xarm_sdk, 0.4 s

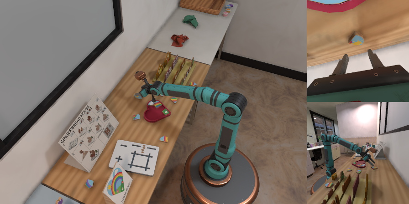R 712 -343 62, 65 -38 -66, 50 87 0, 58. Base. Camera 454 975 1453, 7 -66 -75, -99 -12 1
arm.set_servo_cartesian([712.2, -342.7, 61.7, 179.9, 48.9, 149.8])
arm.set_gripper_position(448)
base.move(0.0, 0.0, 0.0)

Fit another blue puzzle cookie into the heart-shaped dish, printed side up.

arm.set_servo_cartesian([717.4, -344.2, 58.9, 179.7, 48.9, 150.4])
